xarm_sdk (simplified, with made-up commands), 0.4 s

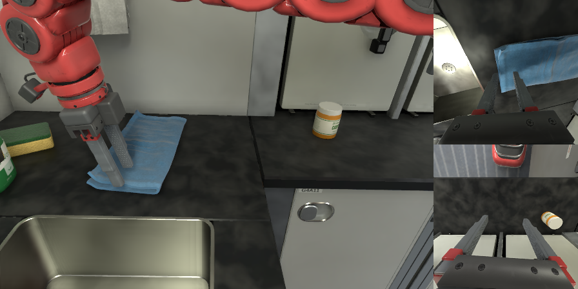R 616 6 177, 0 0 -100, 0 100 0, 80. L 424 592 35, 13 -17 -98, 99 -1 13, 33. Camera 58 408 324, 85 6 -53, 9 -100 3
right.set_servo_cartesian([616.4, 5.7, 177.2, -179.9, -0.1, -180.0])
right.set_gripper_position(850)
left.set_servo_cartesian([424.2, 592.0, 34.9, 172.5, 9.6, 88.2])
left.set_gripper_position(350)

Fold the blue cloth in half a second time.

right.set_servo_cartesian([616.9, 4.8, 177.0, -179.9, -0.2, -180.0])
left.set_servo_cartesian([421.0, 590.9, 15.9, 171.7, 9.6, 88.0])
left.set_gripper_position(318)
